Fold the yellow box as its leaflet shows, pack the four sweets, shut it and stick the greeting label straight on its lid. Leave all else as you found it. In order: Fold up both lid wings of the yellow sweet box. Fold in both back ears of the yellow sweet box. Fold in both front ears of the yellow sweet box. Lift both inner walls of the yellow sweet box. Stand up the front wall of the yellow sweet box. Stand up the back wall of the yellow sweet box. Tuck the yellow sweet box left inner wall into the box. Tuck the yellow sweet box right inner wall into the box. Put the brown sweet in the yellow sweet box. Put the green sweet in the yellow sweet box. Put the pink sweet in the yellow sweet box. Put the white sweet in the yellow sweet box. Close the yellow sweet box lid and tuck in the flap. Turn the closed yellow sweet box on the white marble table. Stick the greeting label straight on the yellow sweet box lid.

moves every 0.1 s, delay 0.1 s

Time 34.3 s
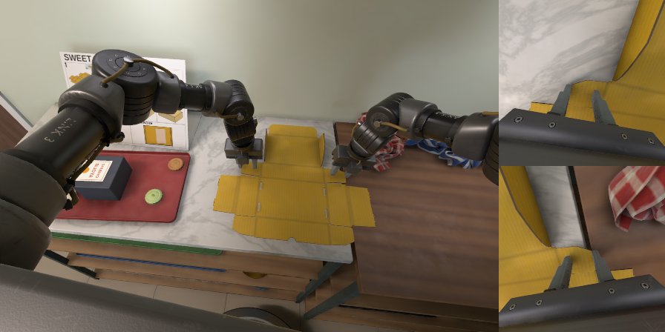C553 R571665365492599515599510489038e603569307 L496665374511599513599491490038e441566341 E511553

R485482501501499512500 L515481498499501488500
R483485502501499511500 L518483498499501489500
R482488502501499510500 L518487498499500490500
R489497501500500506500 L511497498499500494500
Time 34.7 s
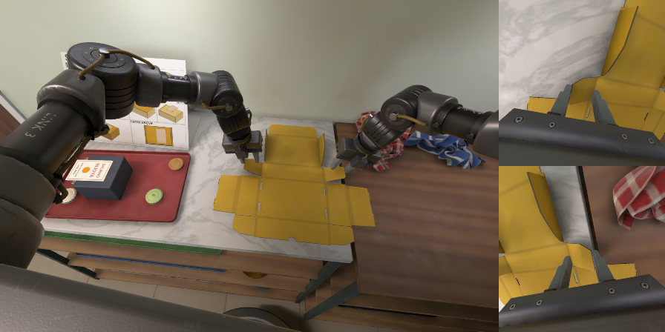C552 R569658366481597516597521489038e609567305 L498658374522597512597479490038e434563343 E511553

R498508500499500502500 L502507499499500498500
R507516499499500498500 L494515500499500502500
R511518499500499497500 L489517501500500503500
R519517498 L481517502
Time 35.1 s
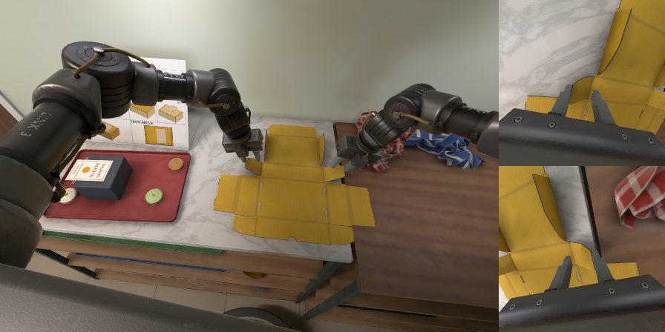C552 R570658366480597516597522489037e609567305 L498658374523597512597478490037e433563343 E511553

R525516497500500500500 L475516502e483506499
R517516497 L482516501
R500515499 L499516499
R485511501 L515511498
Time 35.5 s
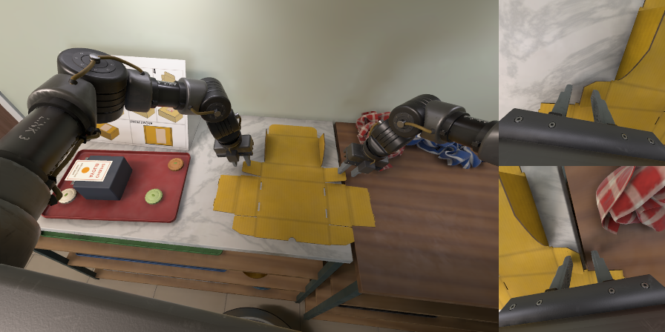C552 R577664365481597516597520489036e611570303 L491664374522597512597480490036e428566342 E511553

R479502503 L522502498
R478488503 L524488498
R482477503 L518477499
R479470503e496480507 L521470498
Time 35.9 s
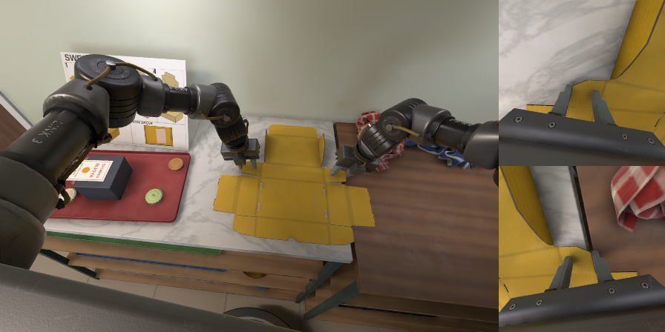C552 R571666365482597516597520489038e607571304 L496666374521597512598480490037e434567342 E511553

R476474502 L523474497
R474479503500500503500 L526478497499500497500
R471483504500500506500 L530483498499500495500
R468490503501500508500 L533490496499500492500
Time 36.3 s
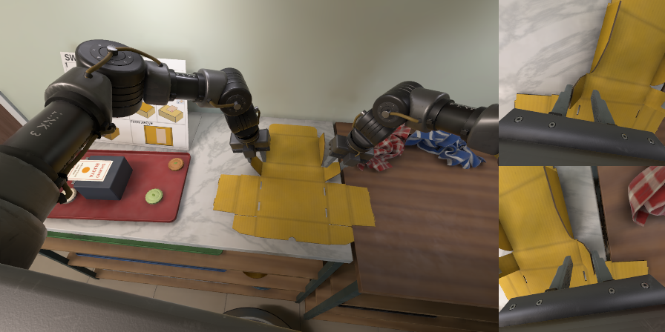C552 R562656367480597516597521489036e605565307 L505656373523597512597478490036e439562342 E511553

R467497503501500509500 L534497496499500491500
R470509503501500509500 L530508496499500491500
R473518503501500509500 L526518497499500491500
R483527502501500508500 L516527499499500492500
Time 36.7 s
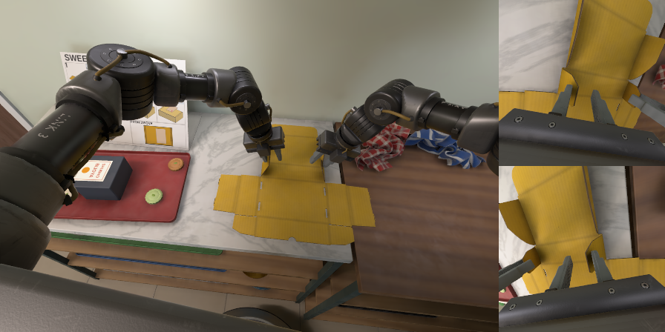C552 R550654368470594517594532490036e603567308 L518654372533594510594468490036e443564342 E511553

R492530501501500507500 L508531499499500493500
R498523500 L502524500
hold
R502494500500500499500 L498494500501500501500
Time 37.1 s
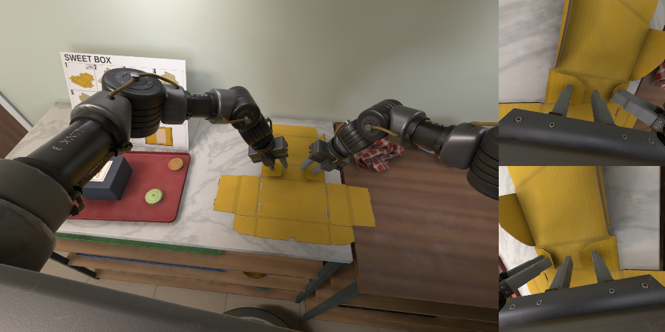C552 R545664368462591518591540490036e601576307 L522664371541591509591460491035e444574340 E511553

R504484499499500497500 L496484500501500503500
R512477500499500494500 L489477502501500506500e498475505
R518477498499500492500 L481477503501500508500
R526485496499500490500 L474484502501500509500
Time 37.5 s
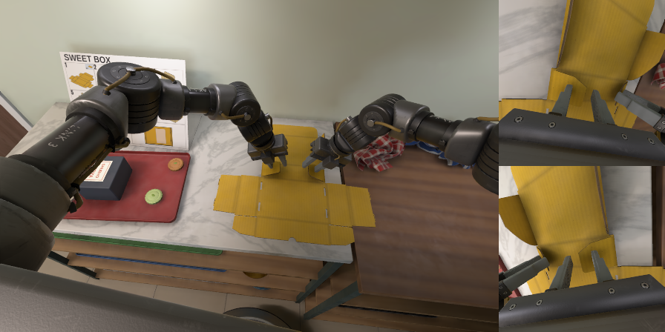C553 R547659368465592518592537490036e602572307 L520659371538592510592463490036e443569340 E511553

R527492496499500491500 L473492502501500509500
R519498498499500494500 L481498502
L492500502500500503500
R501500500500500499500
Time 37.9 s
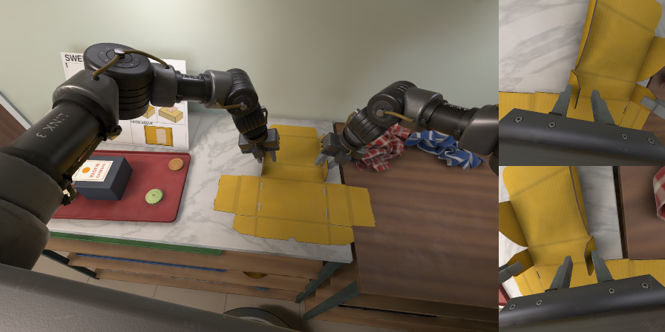C552 R556655367475595517596527489036e604567307 L511655372528595511596473490036e441563342 E511553

hold
hold
R500500500
hold
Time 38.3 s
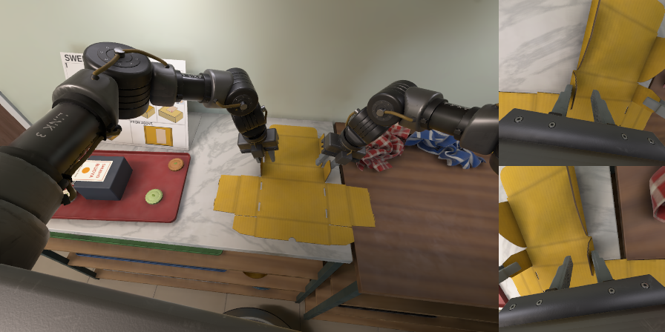C552 R557655367476596517596526489036e604566307 L511655372527596511596474490036e441563342 E511553

R499500488499500498500 L498499488499501502500
R498499466497500495500 L496498467498501506500
R501499448496500493500 L491499449498501508500
R507502440495499494500 L483503443497501508500
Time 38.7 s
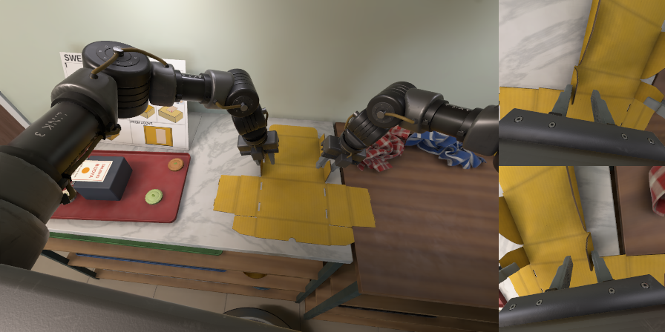C553 R556655362479597515597523489036e606566306 L510655367524597510597477490036e441562342 E511553

R514507441495499495500e526501484 L475508446496501506500e484502500
R519512443495499497500e528502481 L469512450495501504500e479504500
R521514445495500498500 L466514451495501503500
R522514445495500499500 L465514451496501503500
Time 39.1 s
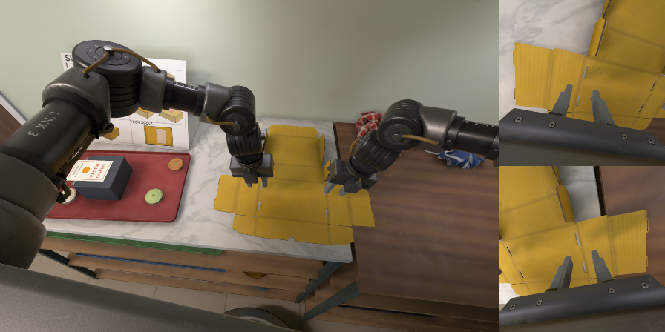C552 R560657340486599510598515489036e616566300 L502657347516599505598484489036e436562343 E511553

R521514446495499499500 L468514453496501502500
R519515450495499499500 L471515457496500502500
R514516464496500499500 L478516468497500502500
R507519479 L487518481
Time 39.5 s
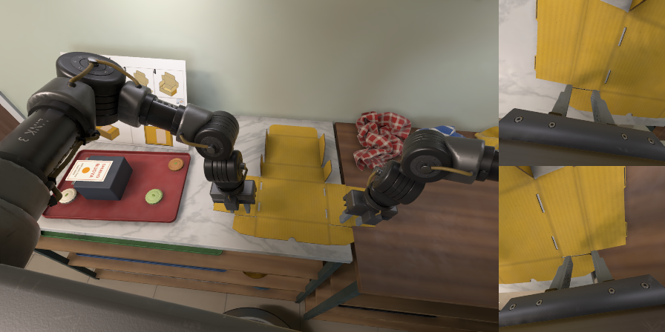C552 R569663320487599504598513489036e626569291 L489663329513599500598487489036e427568342 E511553

R500516493499500499500 L498516492499500501500
R495509499499499498500 L505509498499500502500
R491503501 L510503499
R486503502500500498500 L514503498500500502500
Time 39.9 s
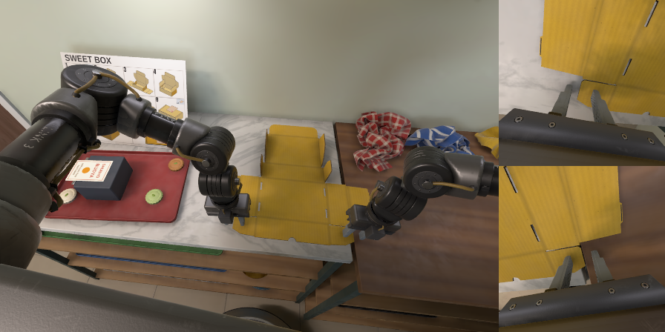C552 R570668314489599501599511488037e627573289 L487668324511599499599489489036e427572341 E511553

R486502502500500498500 L515503499500500502500
R486502503500500498500 L513503499500500502500
R491501502 L510502500500500501500
R492500502500500500500 L509500500
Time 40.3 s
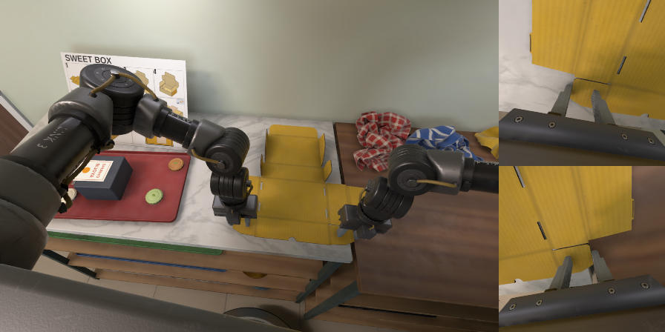C552 R566668315494600501599506489038e622573294 L490668323506600499599494489037e435572341 E511553

R492497502500500502500 L509497500e503497501
R492493502500500505500 L509493500500500495500e496495501
R492489502501500509500 L509489500499500492500e486495501
R490484502502500511500 L510484499499500488500e476493501
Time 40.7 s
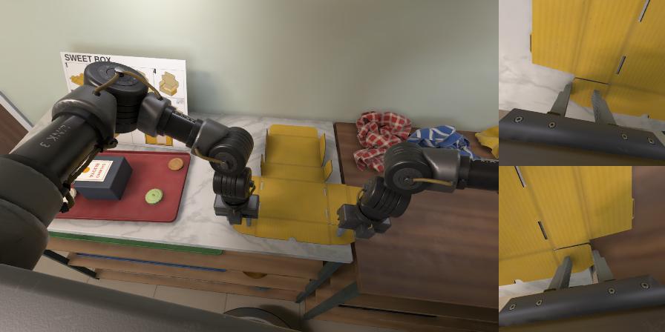C552 R566667314495600500599505488039e621573294 L490667323505600499599495489038e436570341 E511553

R488482502502500512500 L512481498499500487500e476494500
R486481502501499512507 L514480498499500488500
R483482502501499512500 L516482498498500489500
R482484503501500512500 L518484498498500489500
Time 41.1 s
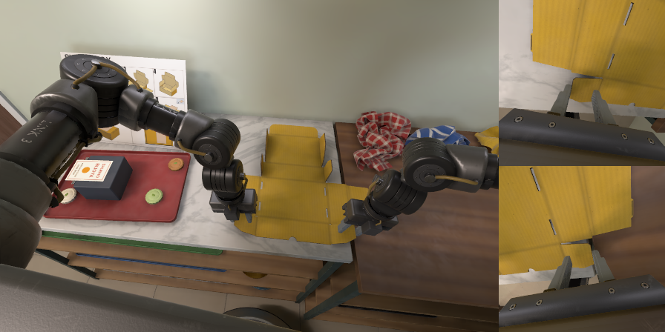C552 R565661315484599502598516488039e628570290 L492661323516599499598484489039e428567342 E511553

R486492502501500509500 L515491499499500491500
R501500501500500502500 L500499501500500497500
R509507499500500497500e501497500 L490507501500500502500
R514511498500500495500e500499500 L484512501500500505500
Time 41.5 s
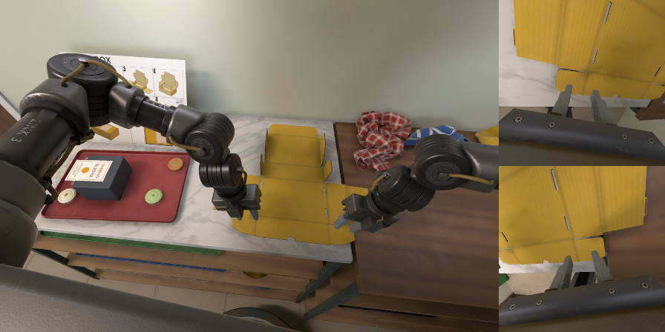C552 R561657315474597503596526489036e630569287 L496657323525597497596474489036e424567341 E511553

R520513497500500496500 L480514502
R527515496 L474515503501500502500
R524517497 L477516503
R508517499 L491517501
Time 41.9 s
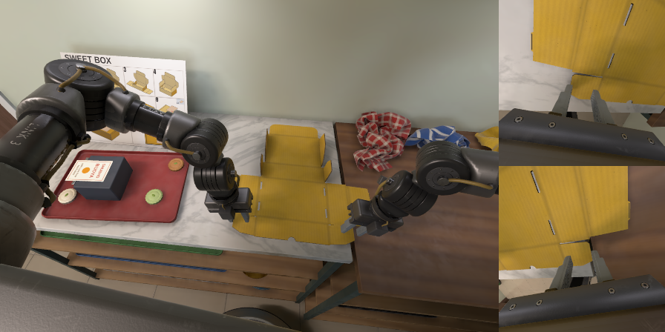C552 R568663314479598502597521489036e631570285 L489663323521598497597479489036e420570340 E511553

R492513501 L507514499
R481507503 L519507497
R479494503 L522494498
R480482503 L522483498
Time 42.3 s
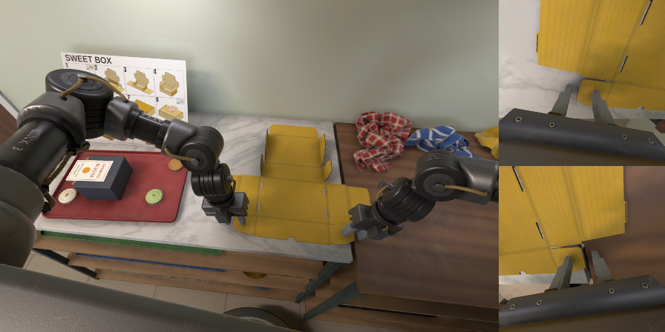C552 R568667314479598503597521489036e631574285 L489667324520598498597480489036e421573340 E511553

R482472503 L520472498
R475472503 L525470497
R473478502500500502500 L527476497499500497500
R471481504500500504500 L529481497499500495500e516487503
